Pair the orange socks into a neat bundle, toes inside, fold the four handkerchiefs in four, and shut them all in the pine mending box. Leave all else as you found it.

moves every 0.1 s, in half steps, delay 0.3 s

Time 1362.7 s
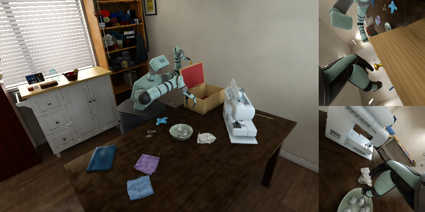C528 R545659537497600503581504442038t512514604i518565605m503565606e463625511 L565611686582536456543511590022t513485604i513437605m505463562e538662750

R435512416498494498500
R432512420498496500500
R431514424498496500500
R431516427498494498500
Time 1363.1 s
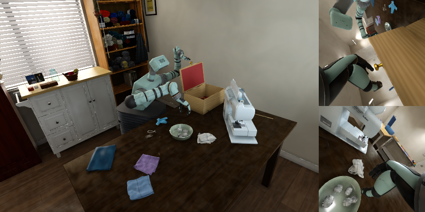C528 R531662518498600502584503445038t512514604i518565605m503565606e441629509 L565611686582536456543511590022t513485604i513437605m505463562e538662750

R429516433498494498500
R427514437498496500500e442508525
R426514441500496500500e446512524
R425516445500494500500e453512523
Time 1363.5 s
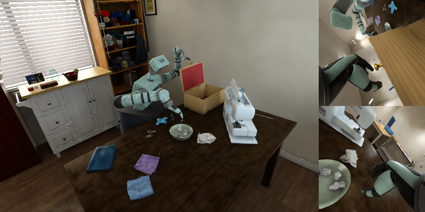C528 R516666500500600501586501449038t512514604i518565605m503565606e421629514 L564611686582536456543511590022t513485604i513437605m505463562e538662750

R423518446498494500500e457510524
R420520448498494500500e463512523
R422520448500496502500e470514521
R426522449500496502500e477516516
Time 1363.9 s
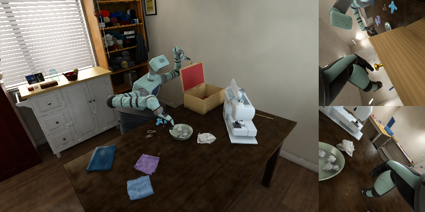C528 R500670487500600501588500452038t512514604i518565605m503565606e408631520 L564611686582536456543511590022t513485604i513437605m505463562e538662750

R428524451500494500500e482518511
R430524454500494500500e484518509
R435526457500496502500e491518504
R441528460500496502500
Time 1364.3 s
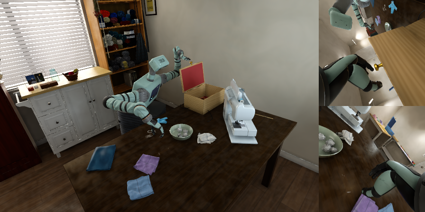C528 R482676475500600500590500456038t512514604i518565605m503565606e400634526 L564611686582537457543511590022t513485604i513437605m505463562e538662750

R448530463
R452530466498496500500
R457530471
R462534474500498502500
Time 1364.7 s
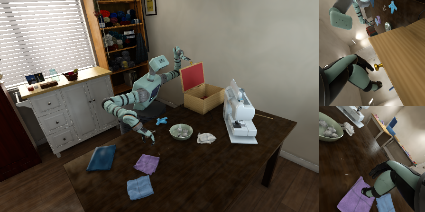C528 R468682466500600501591500459038t512514604i518565605m503565606e397639527 L564611686582536457543511590022t513485604i513437605m505463562e538662750

R468540475500498502500
R475542481
R486526489
hold
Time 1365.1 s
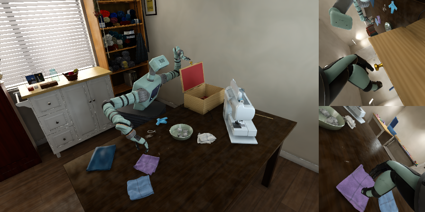C528 R458690459500600501592500462038t512514604i518565605m503565606e397642527 L564611686582536457543511590022t513485604i513437605m505463562e538662750

hold
hold
hold
hold
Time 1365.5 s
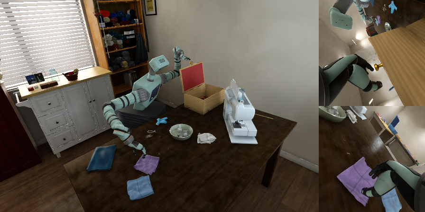C528 R455697456500600501593500462038t512514604i518565605m503565606e398645526 L564611685582536457543511590022t513485604i513437605m505463562e538662750

R499498504
hold
R500496502
hold
R500496502
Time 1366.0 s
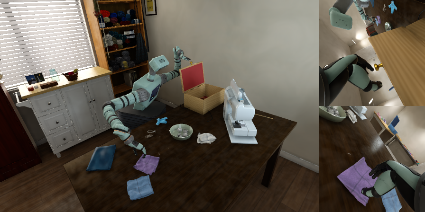C528 R455697456500600500593500462038t512514604i518565605m503565606e398644526 L564611685582536457542511590022t513485604i513437605m505463562e538662750

hold
R497500504
R493508505500504500500
R491516506
R491520506498504500500
R493522505498506498500e493514505
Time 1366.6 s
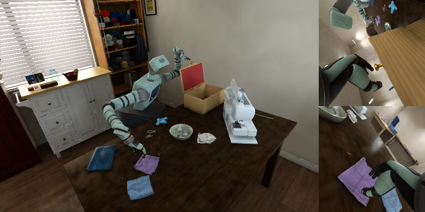C528 R455697456500600500592500462038t512514604i518565605m503565606e398645526 L564611685582536457542511590022t513485604i513437605m505463562e538662750

R495524505500506498500e498510502
R495524503e502498498
R498524502e507496493
R500522502
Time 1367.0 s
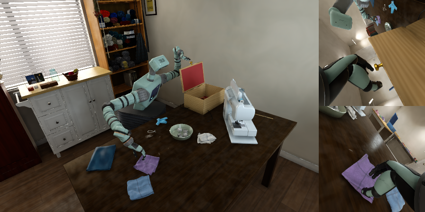C528 R454703457501600500591499458038t512514604i518565605m503565606e396646528 L564611686582536457543511590022t513485604i513437605m505463562e538662750

R498520502
R498512502
hold
hold
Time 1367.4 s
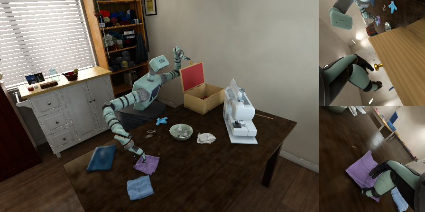C528 R453709458501600500590500457038t512514604i518565605m503565606e397647527 L564611685582537457543511590022t513485604i513437605m505463562e538662750

hold
R500498500
R500500500
R500500502
R498500502
R498502502
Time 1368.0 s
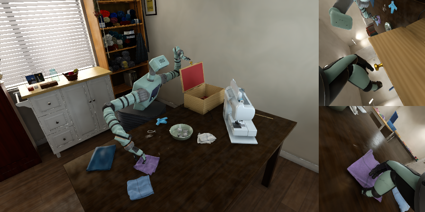C528 R453710458501600500590500457038t512514604i518565605m503565606e397647527 L564611686582536457542511590022t513485604i513437605m505463562e538662750

hold
R498502502
hold
hold
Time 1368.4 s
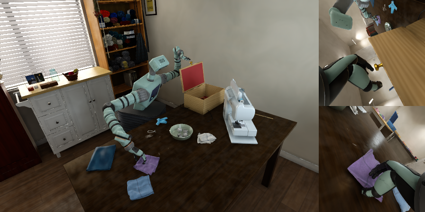C528 R453711458501600500590499457038t512514604i518565605m503565605e397648527 L564611686582536457542511590022t513485604i513437605m505463562e538662750

Rt500506500i500495500m500495500
hold
Ri500495500m500495500
Rt500504500i500495500m500495500
Rt500504500i500495500m500495500
Ri500494500m500495500
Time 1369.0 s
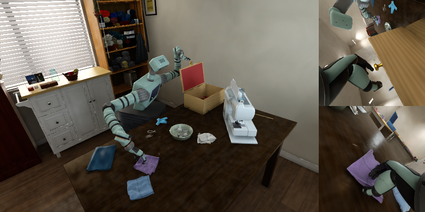C528 R454711458501600500590499457030t512519604i517562605m503561605e397648527 L565611686582537457542511590022t513485604i513437605m505463562e538662750

R498504500t500504500i500494500m500495500
Rt500504500i500494500m500495500
R496502501t500504500i500493500m500495500
Rt500505500i500493499m500495500
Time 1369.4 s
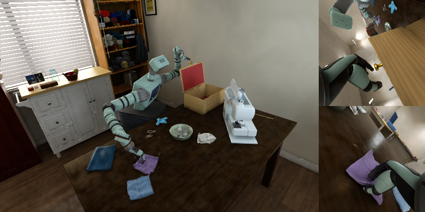C528 R454711458501600500590499457022t512522604i517558606m503556605e397648527 L564611686582536457542511590022t513485604i513437605m505463562e538662750

R496504501t500505500i500492499m500495500
R496504501500500502500t500505500i500493499m500495500
Rt500506500i500494500m500495500
Rt500506500i500500499m500495500
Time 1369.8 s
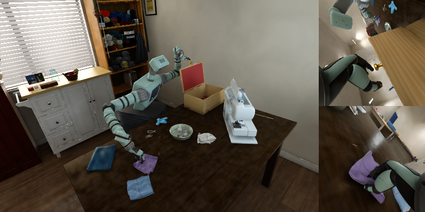C528 R454711458501600500590499457012t512526605i518552606m503550605e397648527 L565611686582536457542511590022t513485604i513437605m505463562e538662750

Rt500507499m500494499
Rt500506499m500494499
R498502500t501509497i500495499m500498499
Rt502516494i499489497m501496497
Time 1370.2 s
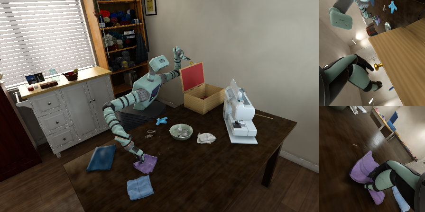C528 R453711458501600500590499457005t512529606i518548605m503546606e397648527 L564611686582536457542511590022t513485604i513437605m505463562e538662750

Rt502523490i499485495m501494496
R498502500t502523490i499486495
hold
hold
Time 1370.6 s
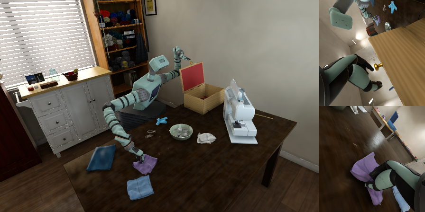C528 R453711458500600500590500457000t513532605i517546604m503544605e397647527 L564611686582536457543511590022t513485604i513437605m505463562e538662750

R498504500t502523490m500494497
Ri500488494
R498502500
hold
hold
R498502502
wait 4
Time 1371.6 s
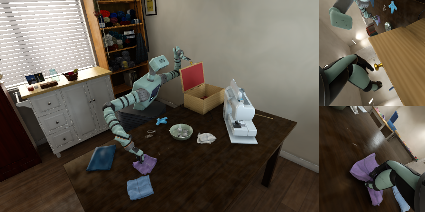C528 R453711458500600500590499457000t513532605i518545604m503543604e397647527 L564611686582536457542511590022t513485604i513437605m505463562e538662750

R498504500
hold
hold
R498502500
hold
hold
R498504502
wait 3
R500482498
R503466496
R505456497
R504452499502502500500
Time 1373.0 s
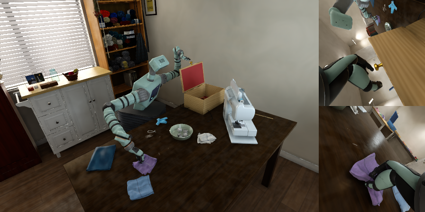C528 R453711458500600500590499457000t513532605i518545604m503543604e397647527 L564611686582536457542511590022t513485604i513437605m505463562e538662750

R508450500
R516448501500502500500
R522446504500504500500
R523448508500504500500
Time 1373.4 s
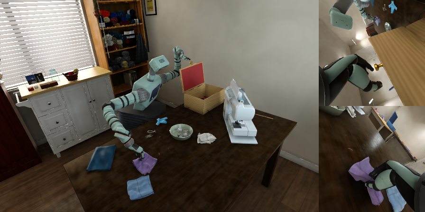C528 R454702457500600500590500457000t513532605i518545604m503544604e397644527 L564611685582536457542511590022t513485604i513437605m505463562e538662750

R526450511500504500500
R528450514500504500500
R531450516500504500500
R537452519500506500500
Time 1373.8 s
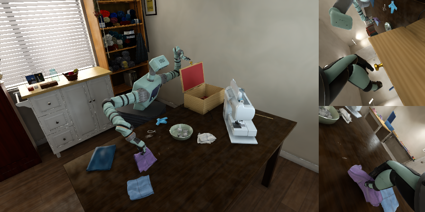C528 R459691457500600500589500454000t513532605i518545604m503544604e398639527 L564611685582536457542511590022t513485604i513437605m505463562e538662750

R542452523500506500500e509488496
R546454527500504500500
R547456530500504498500
R549460530500506498500
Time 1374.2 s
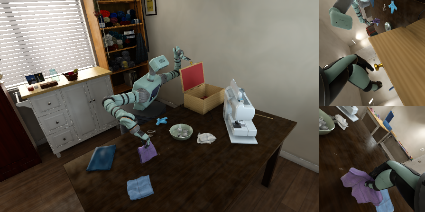C528 R466681461500600500587501451000t513532605i518545604m503544604e399634527 L564611685582536457542511590022t513485604i513437605m505463562e538662750

R551464532500506500500
R552468537500506500500
R550472538500506500500
R552474539500504498500
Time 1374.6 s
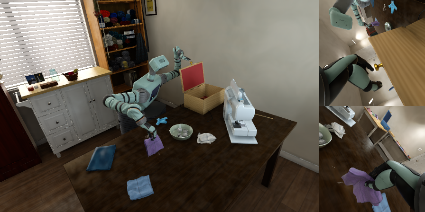C528 R477672466500600500585500447000t513532605i518545604m503544604e402631526 L564611686582536457542511590022t513485604i513437605m505463562e538662750

R554474539500504498500
R555476541500506500500
R555478543500506500500
R557478544500506498500e540504473
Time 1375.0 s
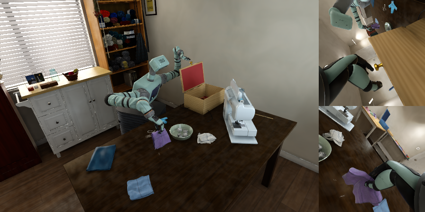C528 R489666474500600500583500444000t513532605i518545604m503544604e406628523 L564611686582536457542511590022t513485604i513437605m505463562e538662750

R559480544500506498500
R559480544500504500500
R558482546500504500500
R558482546500506500500
